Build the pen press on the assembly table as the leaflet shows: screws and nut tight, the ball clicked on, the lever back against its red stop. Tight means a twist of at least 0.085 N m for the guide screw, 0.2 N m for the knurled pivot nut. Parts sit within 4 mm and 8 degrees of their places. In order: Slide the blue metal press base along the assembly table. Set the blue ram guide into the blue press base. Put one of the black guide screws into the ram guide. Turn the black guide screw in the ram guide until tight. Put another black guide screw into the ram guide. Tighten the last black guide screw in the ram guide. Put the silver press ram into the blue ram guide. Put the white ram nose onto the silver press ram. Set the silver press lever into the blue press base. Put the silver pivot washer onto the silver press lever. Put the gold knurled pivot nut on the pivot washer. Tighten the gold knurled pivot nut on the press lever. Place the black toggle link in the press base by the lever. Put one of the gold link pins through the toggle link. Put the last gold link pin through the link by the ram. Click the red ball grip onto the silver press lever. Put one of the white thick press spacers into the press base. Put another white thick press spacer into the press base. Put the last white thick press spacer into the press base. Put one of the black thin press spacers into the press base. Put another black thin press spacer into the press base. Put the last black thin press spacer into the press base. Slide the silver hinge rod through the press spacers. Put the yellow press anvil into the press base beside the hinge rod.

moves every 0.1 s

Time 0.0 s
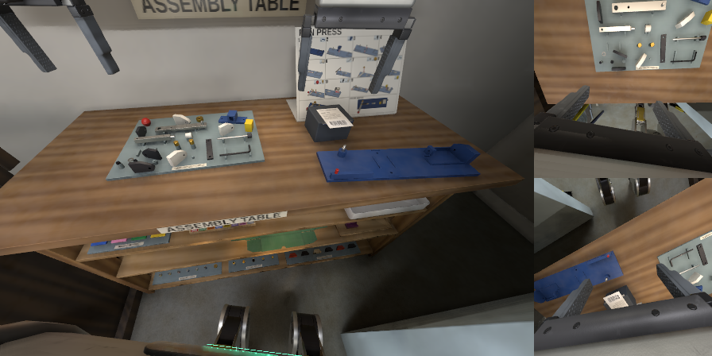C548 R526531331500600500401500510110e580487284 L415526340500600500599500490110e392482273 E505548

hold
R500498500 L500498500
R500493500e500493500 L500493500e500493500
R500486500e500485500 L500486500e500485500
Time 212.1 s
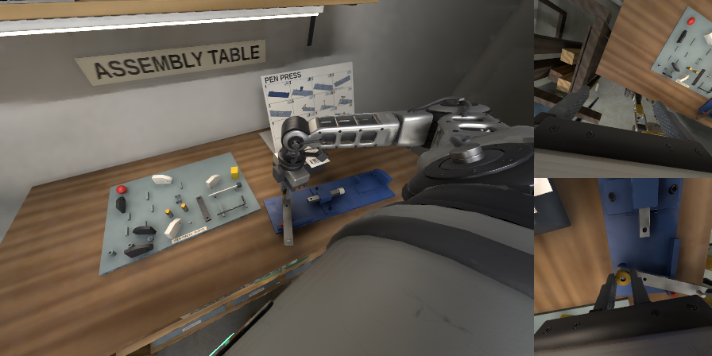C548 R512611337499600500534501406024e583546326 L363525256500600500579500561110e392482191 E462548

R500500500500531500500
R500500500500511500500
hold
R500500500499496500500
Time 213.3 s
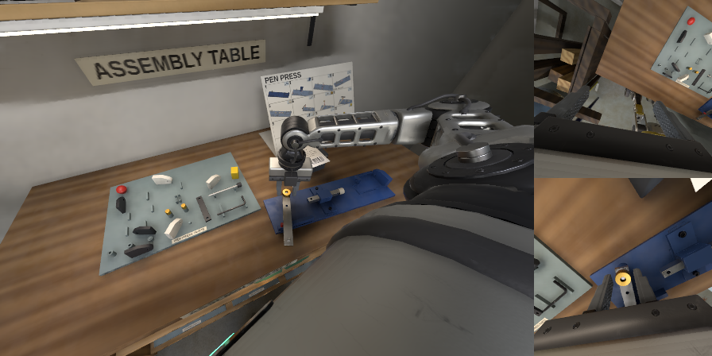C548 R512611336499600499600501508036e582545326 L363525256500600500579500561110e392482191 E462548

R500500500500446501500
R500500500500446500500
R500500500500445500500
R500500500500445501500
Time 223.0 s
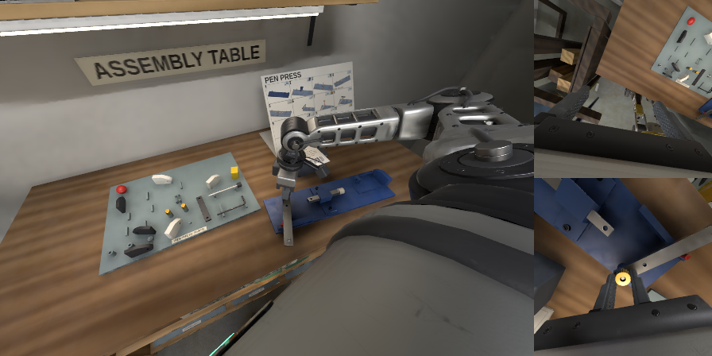C548 R512611337499600501471500404025e582542327 L363525256500600500579500561110e392482191 E462548

R500500500500523500500
R500500500500542500500
R500500500500550500500
R500500500499552500500
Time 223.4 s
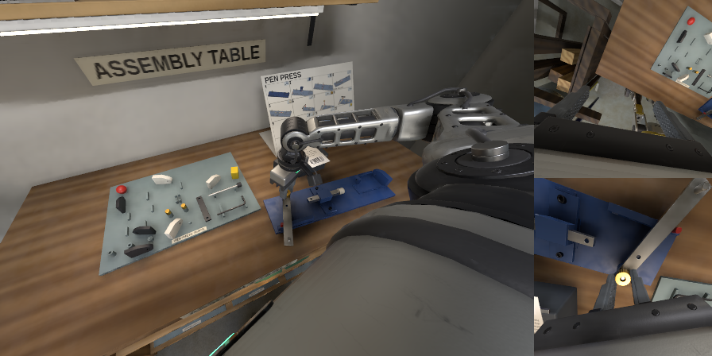C548 R512611337500600501427500432025e582542327 L363525256500600500579500561110e392482191 E462548

R500500500499552500500e499498501
R500500500500552500500
R500500500500552500500
R500500500499552500500
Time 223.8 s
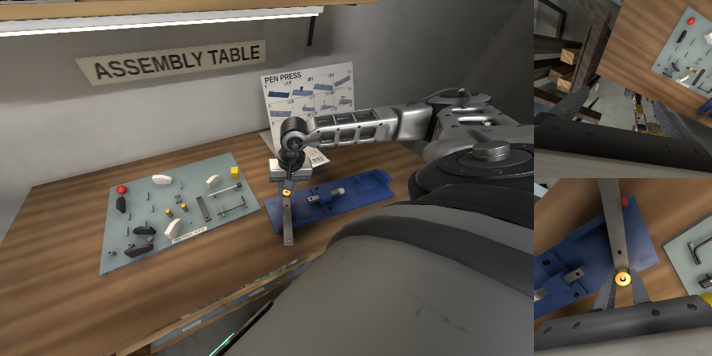C548 R512611337500600500400500505025e582542327 L363525256500600500579500561110e392482191 E462548

R500500500499552500500
R500500500500552499500
R500500500500552499500
R500500500499552500500
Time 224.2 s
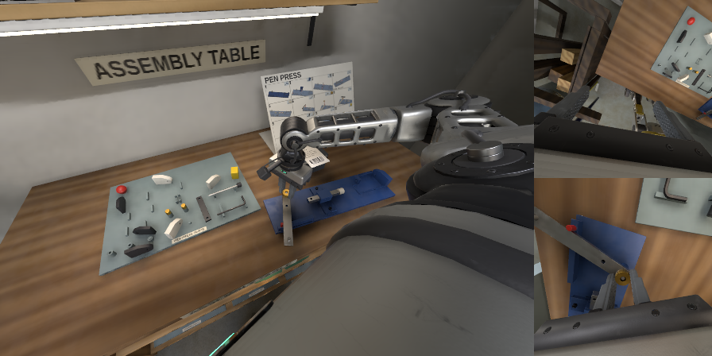C548 R512611337500600500433500575025e582543327 L363525256500600500579500561110e392482191 E462548

R500500500499552500500
R500500500499552499500
R500500500499553499500
R500500500500550500500
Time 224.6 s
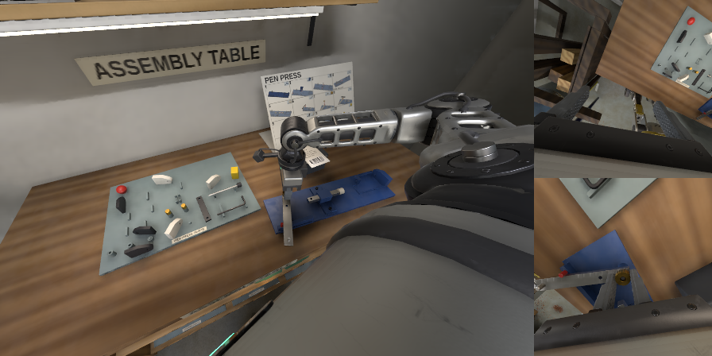C548 R512611337500600499506501600025e582544327 L363525256500600500579500561110e392482191 E462548

R500500500500531500500
hold
hold
R500500500500502500500
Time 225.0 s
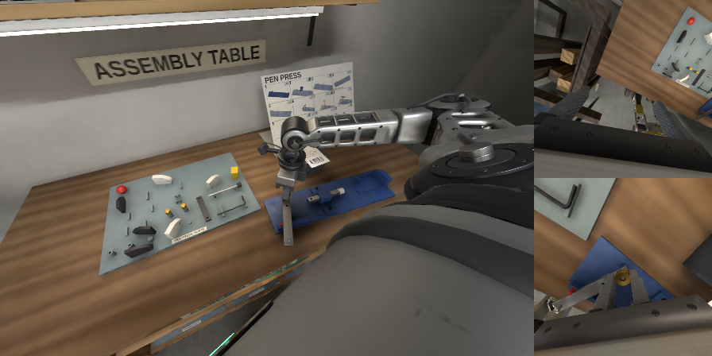C548 R512611337499600499532501595024e582544326 L363525256500600500579500561110e392482191 E462548

hold
hold
R500500500500518500500
R500500500500535500500
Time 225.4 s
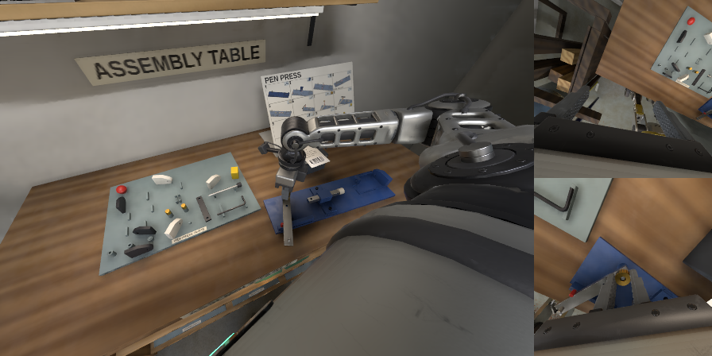C548 R512611337499600499542501591025e582544326 L363525256500600500579500561110e392482191 E462548

R500500500499542500500e499497501
R500500500499540500500
R500500500500525500500
hold
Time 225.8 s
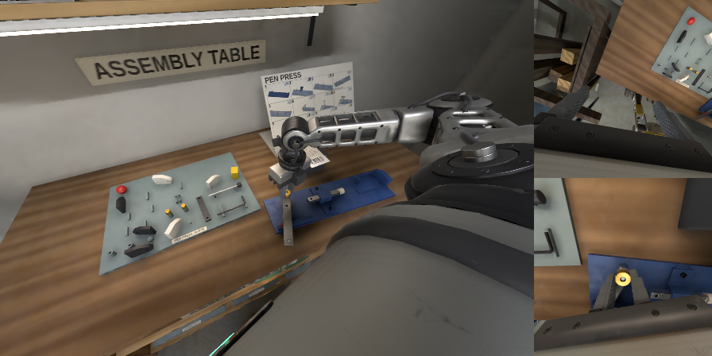C548 R512611337499600499581501559025e583543326 L363525256500600500579500561110e392482191 E462548

hold
hold
R500500500500501500511
hold
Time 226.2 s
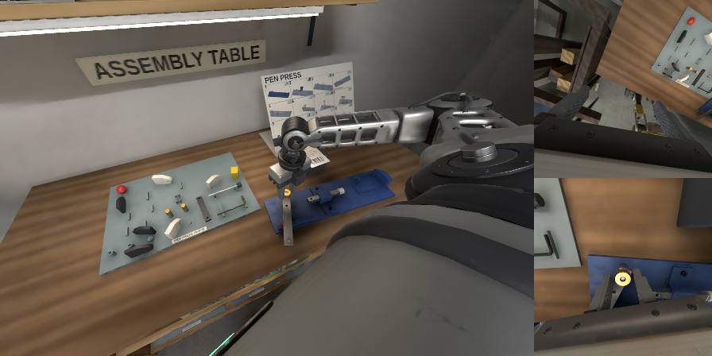C548 R512611337499600499582501558035e582543326 L363525256500600500579500561110e392482191 E462548

hold
hold
R500494500
R500483500
R489480499500501500507
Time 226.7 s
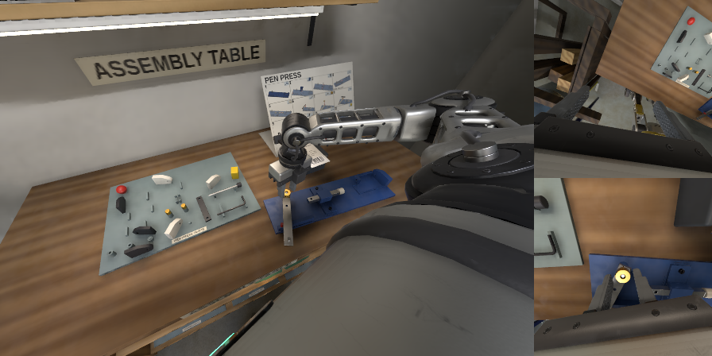C548 R512608336499600499582501557035e583542326 L363525256500600500579500561110e392482191 E462548

R471486496
R457494495499501500500
R452498495500502499500
R451500494500502499500
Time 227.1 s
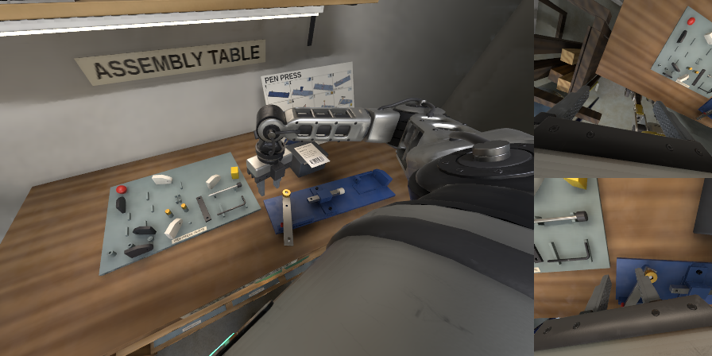C548 R495604335499600499583501555042e568551333 L363525256500600500579500561110e392482191 E462548

R451500494500502500500
R450500494
R451500494500501501500
R451500494500502500500
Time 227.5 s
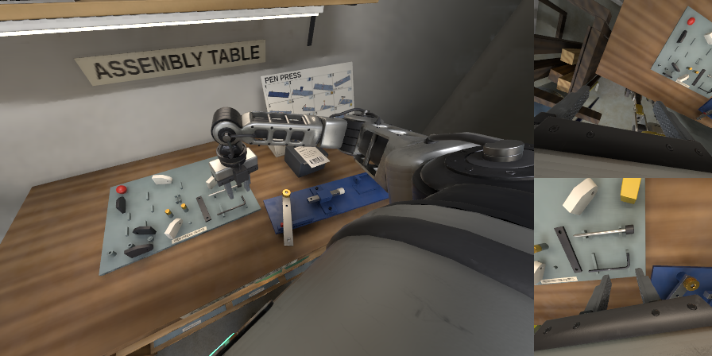C548 R473604332499600498585501553042e545557337 L363525256500600500579500561110e392482191 E462548

R451499494
R452499494501502501500
R454500494
R463504495500501501500
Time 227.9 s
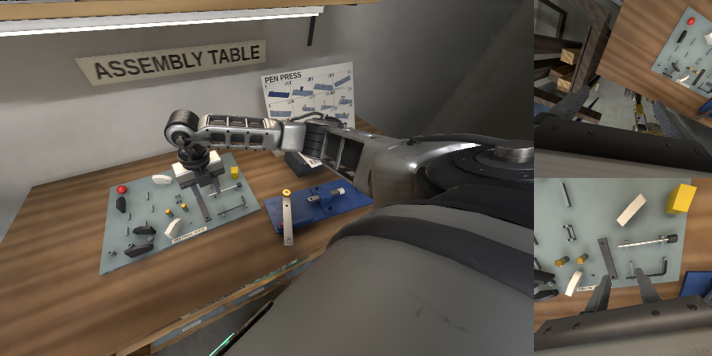C548 R452604330499600499586501551042e524559335 L363525256500600500579500561110e392482191 E462548

R479512497
R492514500
hold
R500501500
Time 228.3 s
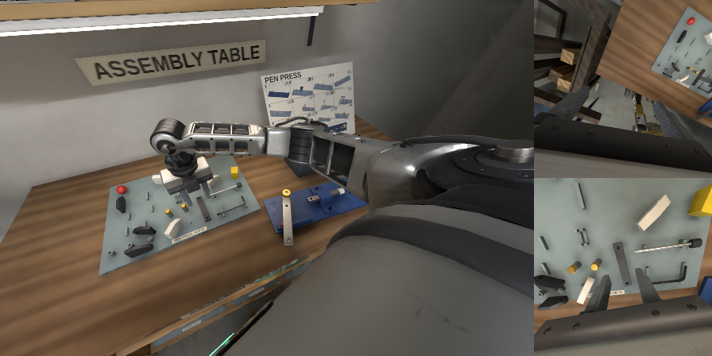C548 R446608329499600499586501550042e518560333 L363525256500600500579500561110e392482191 E462548

hold
hold
R500511500501500499500
R500522500
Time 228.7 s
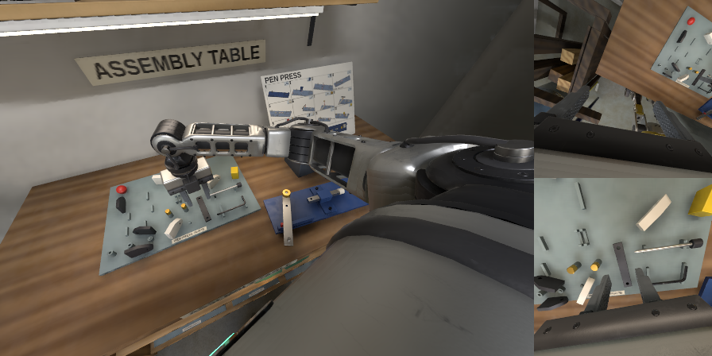C548 R446610329499600499586501550042e518560333 L363525256500600500579500561110e392482191 E462548

R500525500
R500522499
R500514499
R500507500500500500460
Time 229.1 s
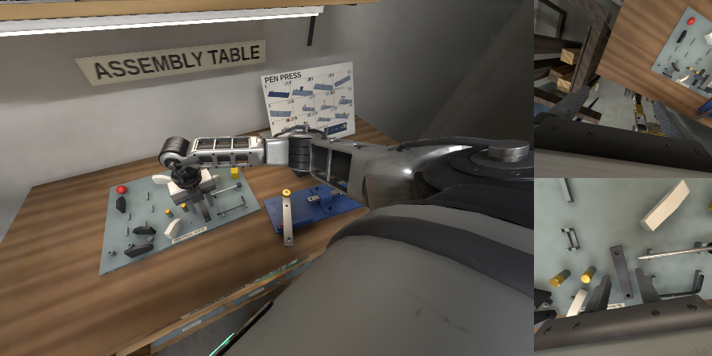C548 R446619329500600500586500551042e518564331 L363525256500600500579500561110e392482191 E462548

R500503501500500500460
R500501500500500500463
hold
R500498500
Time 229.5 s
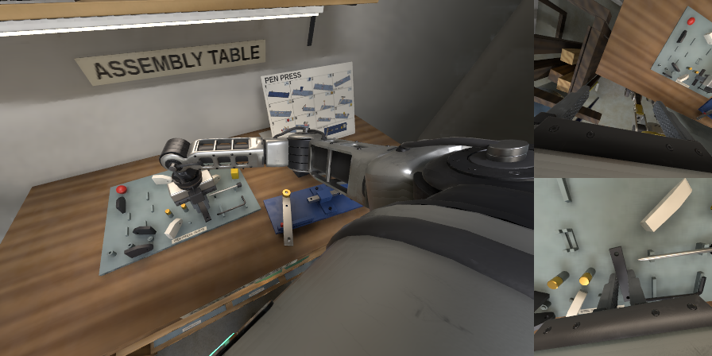C548 R446620329500600500586500550017e518564331 L363525256500600500579500561110e392482191 E462548

R500489500
R500477500
R504468500500498500500
R512464500500494500500
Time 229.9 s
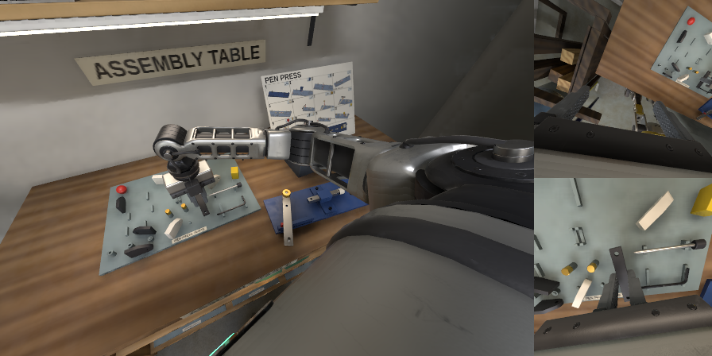C548 R447609329499600500585501553017e519561333 L363525256500600500579500561110e392482191 E462548

R529474501500485500500
R544489501500477499500
R551498501500474499500
R552500501499473500500
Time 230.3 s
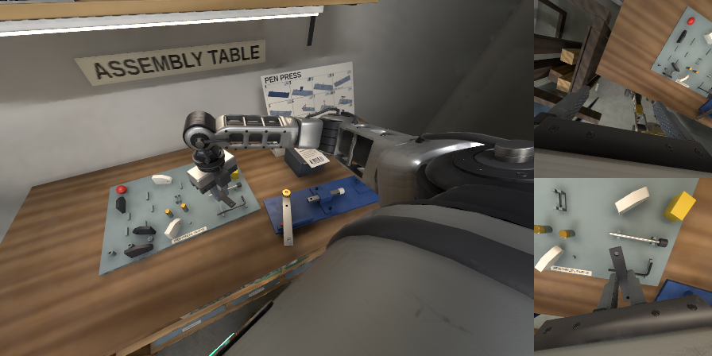C548 R466604329500600501562500578017e535557337 L363525256500600500579500561110e392482191 E462548

R553500501499473500500
R553500501500472499500
R553500500500472499500
R553501500499473500500
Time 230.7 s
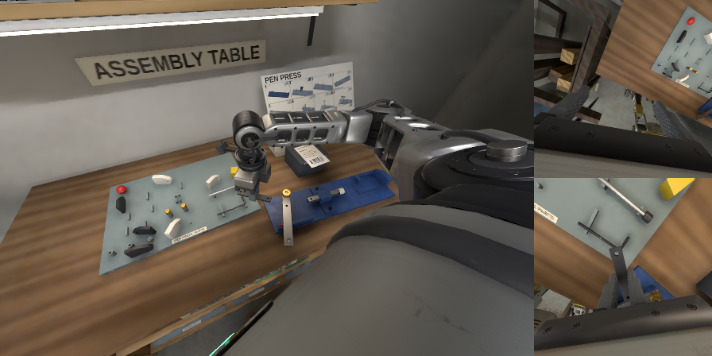C548 R487604329500600500530500596017e559552336 L363525256500600500579500561110e392482191 E462548

R552500501499473500500
R552500501500473500500
R551500501500474500500
R548501501500475500500
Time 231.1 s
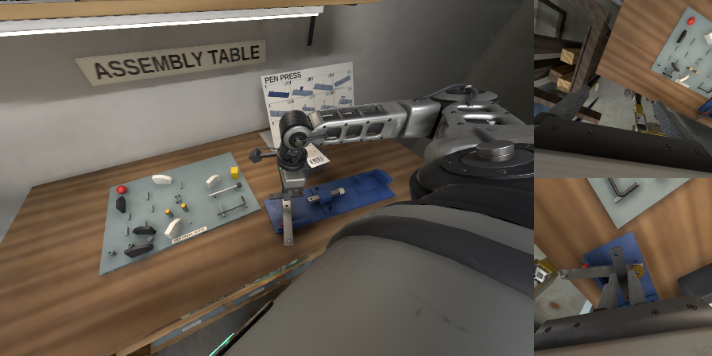C548 R513604330499600500484500599017e582541327 L363525256500600500579500561110e392482191 E462548

R536506501500481499500
R521511500500489499500
R509508500500495500500
R503503500500498500500
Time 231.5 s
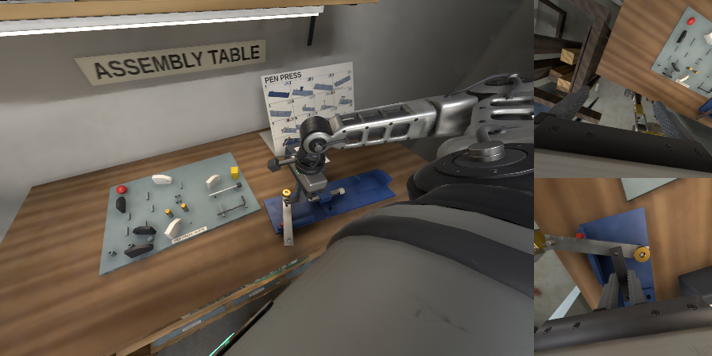C548 R521607329499600500469500595017e591534321 L363525256500600500579500561110e392482191 E462548

hold
hold
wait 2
R499501501
R499503501500501500500
